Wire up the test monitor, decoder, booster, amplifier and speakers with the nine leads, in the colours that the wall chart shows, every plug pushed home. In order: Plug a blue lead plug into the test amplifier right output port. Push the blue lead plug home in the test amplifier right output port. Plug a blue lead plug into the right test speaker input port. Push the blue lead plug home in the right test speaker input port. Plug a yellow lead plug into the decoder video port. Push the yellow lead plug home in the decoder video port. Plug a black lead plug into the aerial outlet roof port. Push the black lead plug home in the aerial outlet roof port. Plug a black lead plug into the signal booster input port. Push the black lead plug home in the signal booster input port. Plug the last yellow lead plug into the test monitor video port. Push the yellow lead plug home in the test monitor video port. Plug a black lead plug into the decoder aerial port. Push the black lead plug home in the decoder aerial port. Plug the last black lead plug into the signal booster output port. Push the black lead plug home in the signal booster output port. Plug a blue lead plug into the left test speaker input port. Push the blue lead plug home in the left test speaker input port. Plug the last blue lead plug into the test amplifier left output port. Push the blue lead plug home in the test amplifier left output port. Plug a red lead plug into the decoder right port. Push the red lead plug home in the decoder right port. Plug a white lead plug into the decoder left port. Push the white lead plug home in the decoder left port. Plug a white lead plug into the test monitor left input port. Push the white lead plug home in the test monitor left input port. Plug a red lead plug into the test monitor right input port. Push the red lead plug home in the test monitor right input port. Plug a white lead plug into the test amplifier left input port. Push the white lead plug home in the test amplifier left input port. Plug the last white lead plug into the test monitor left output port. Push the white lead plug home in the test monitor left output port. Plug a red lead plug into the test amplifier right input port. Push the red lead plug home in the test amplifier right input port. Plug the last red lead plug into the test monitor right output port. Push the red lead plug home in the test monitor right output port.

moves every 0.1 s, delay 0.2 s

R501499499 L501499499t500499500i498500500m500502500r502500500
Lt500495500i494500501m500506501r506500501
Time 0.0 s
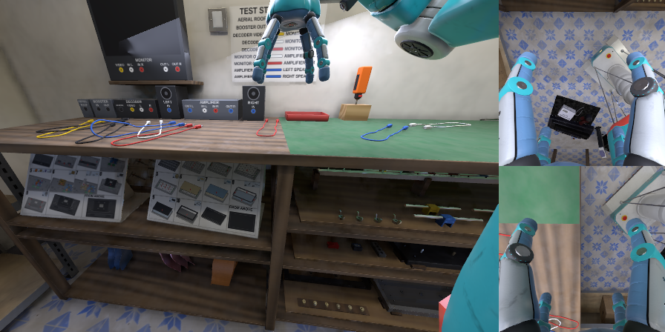C524 R522494336499600500421500438126t500427623i572500623m500572623r428500623e587473339 L442475284500600500578500562126t500573623i573500623m500427623r427500623e400446231 E461524

Lt500478505i478500505m500522505r522500505
Lt500477505i478500505m500522505r522500505
Lt500479503i479500503m500522503r521500503
Lt500487500i486500500m500522500r514500500
Lt500491499i490500499m500522499r510500499
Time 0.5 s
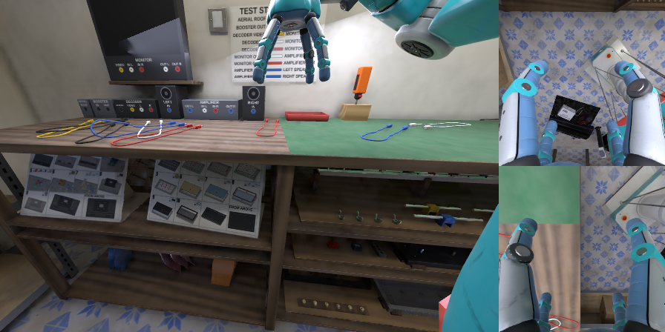C524 R522494336499600500421500438126t500427623i572500623m500572623r428500623e587473339 L442475284500600500578500563091t500551628i553500628m500447628r447500628e400447231 E461524

Lt500491497i492500498m500521497r508500498
Lt500489496i492500498m500521495r508500498
Li493500497m500520493r507500497
Lt500496498i493500497m500519492r507500497
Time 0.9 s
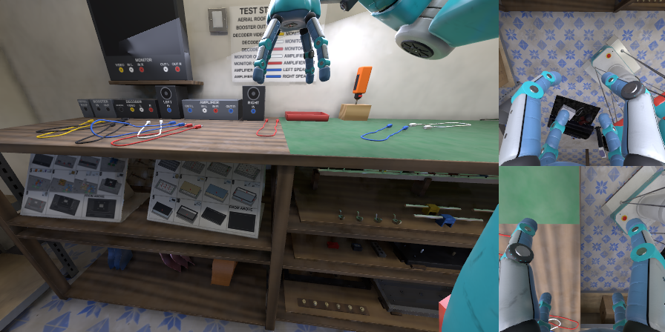C524 R522494336499600500421500438126t500427623i572500623m500572623r428500623e587473339 L442475284500600500578500563051t500537626i539500626m500473626r461500626e400447231 E461524

Lm500518490
Lm500517489
Lm500516488
Lm500515487
